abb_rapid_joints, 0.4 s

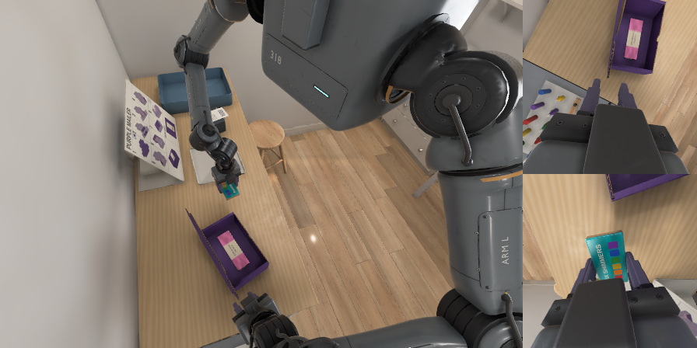R joints 14 43 -75 108 -51 -58 41, 181 -169 116, 0 0 -100, 99 -12 0, 55. L joints 15 49 -40 95 -65 -12 14, 367 218 206, -1 -50 -86, -100 2 0, 35. Torso joints 703. Base. Camera 423 295 930, -38 -44 -81, -80 60 6
T_ROB_R: MoveAbsJ [14.0,43.5,-74.8,107.7,-50.5,-57.9,40.9], vmax, fine, tool0;
T_ROB_R: g_MoveTo 54.9;
T_ROB_L: MoveAbsJ [15.2,49.4,-39.8,95.5,-64.7,-11.7,13.8], vmax, fine, tool0;
T_ROB_L: g_MoveTo 35.3;
Set_torso [702.6];
Set_base [0.0,0.0,0.0];

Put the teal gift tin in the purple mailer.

T_ROB_R: MoveAbsJ [17.7,27.2,-70.7,96.9,-64.7,-61.4,46.9], vmax, fine, tool0;
T_ROB_R: g_MoveTo 45.1;
T_ROB_L: MoveAbsJ [15.2,49.4,-39.8,95.5,-64.8,-11.6,13.9], vmax, fine, tool0;
